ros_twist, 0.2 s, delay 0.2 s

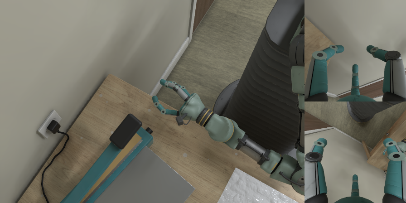R 377 67 423, 0 0 -100, 0 100 0, 142, tips 0 -82 147, 71 41 147, -71 41 147. L 386 411 155, 99 -10 2, -3 -9 100, 65, tips 0 40 147, 35 -20 147, -35 -20 147. Camera 142 819 1235, 22 -30 -93, -86 -52 -3

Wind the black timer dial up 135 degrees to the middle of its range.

right_twist: {linear: {x: 0.000, y: 0.000, z: 0.000}, angular: {x: 0.00, y: 0.00, z: 0.00}}
right_gripper: {position: 0.142}
right_thumb: {thumb_x: 0.000, thumb_y: 0.000, thumb_z: 0.000}
right_index: {index_x: 0.000, index_y: 0.000, index_z: 0.000}
right_middle: {middle_x: 0.000, middle_y: 0.000, middle_z: 0.000}
left_twist: {linear: {x: -0.074, y: 0.101, z: -0.130}, angular: {x: -0.52, y: 0.35, z: 1.01}}
left_gripper: {position: 0.065}
left_thumb: {thumb_x: 0.000, thumb_y: 0.000, thumb_z: 0.000}
left_index: {index_x: 0.000, index_y: 0.000, index_z: 0.000}
left_middle: {middle_x: 0.000, middle_y: 0.000, middle_z: 0.000}
